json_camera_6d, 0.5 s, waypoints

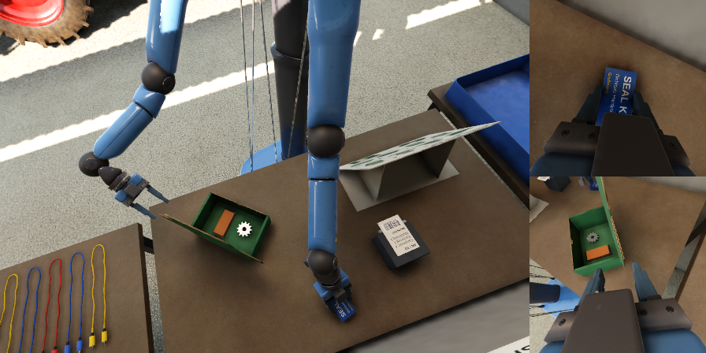R -346 102 811, 70 62 35, -53 78 -32, 52. L 234 392 783, 37 75 55, -84 52 -15, 56. Base. Camera 1717, -11 -44 -89
{"right": {"position": [-0.346, 0.102, 0.811], "rotation": [0.477, -0.040, -0.878, -0.532, 0.782, -0.324], "gripper": 0.052}, "left": {"position": [0.234, 0.392, 0.783], "rotation": [0.398, 0.406, -0.823, -0.841, 0.519, -0.151], "gripper": 0.056}, "base": [0.000, 0.000, 0.000]}

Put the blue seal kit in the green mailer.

{"right": {"position": [-0.346, 0.102, 0.811], "rotation": [0.477, -0.040, -0.878, -0.532, 0.782, -0.324], "gripper": 0.052}, "left": {"position": [0.224, 0.372, 0.756], "rotation": [0.392, 0.408, -0.824, -0.846, 0.511, -0.150], "gripper": 0.053}, "base": [0.000, 0.000, 0.000]}
